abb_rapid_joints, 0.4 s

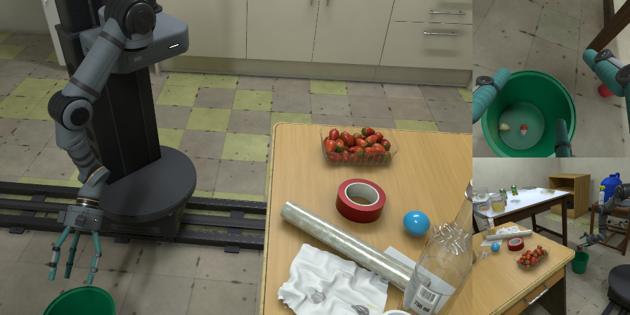R joints 20 66 123 69 -8 -74 128, 361 -455 377, 47 -64 -60, -1 -69 72, 100. Torso joints 598. Base. Camera 1199 -597 1386, -57 53 -63, 68 73 0
MoveAbsJ [20.2,65.8,122.7,69.0,-7.7,-74.1,128.5], vmax, fine, tool0;
g_MoveTo 99.7;
Set_torso [597.8];
Set_base [0.0,0.0,0.0];

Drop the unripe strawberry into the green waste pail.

MoveAbsJ [16.0,80.2,105.9,99.5,-11.5,-88.1,128.5], vmax, fine, tool0;
